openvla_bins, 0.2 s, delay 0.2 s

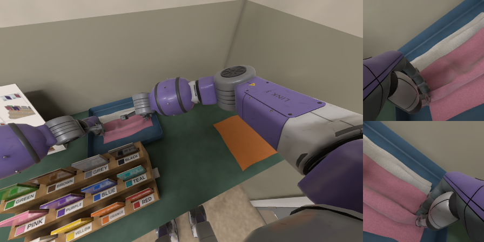R -188 -21 633, -1 57 82, -41 -75 52, 0, tips 14 39 125, 20 52 126, 4 50 126, -13 47 122. L -377 57 578, 0 57 82, 41 75 -53, 0, tips 16 -42 122, 20 -56 124, 4 -54 124, -12 -52 122. Base. Head -15 55. Camera 542, 0 -57 -82

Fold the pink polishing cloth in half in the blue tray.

130 128 123 128 130 128 0 128 128 128 128 128 128 128 128 128 128 128 128 128 127 124 128 128 128 0 128 128 128 128 128 128 128 128 128 128 128 128 128 128 128 128 128
